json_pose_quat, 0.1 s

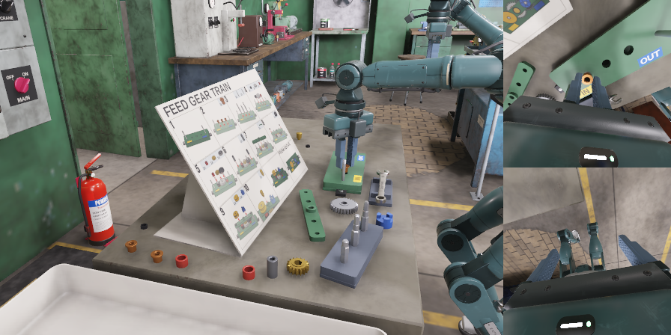R 328 -129 1084, 0 0 -100, 0 -100 0, 110. L 540 399 911, 0 0 -100, -73 -69 0, 20. Base. Camera 477 1305 1274, 29 -87 -39, -95 -31 -2
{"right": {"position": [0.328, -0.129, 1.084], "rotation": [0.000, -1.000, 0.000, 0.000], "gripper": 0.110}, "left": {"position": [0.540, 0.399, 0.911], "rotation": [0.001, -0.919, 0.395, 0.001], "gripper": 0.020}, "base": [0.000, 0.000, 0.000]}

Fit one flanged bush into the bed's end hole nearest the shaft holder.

{"left": {"position": [0.540, 0.400, 0.905], "gripper": 0.000}}
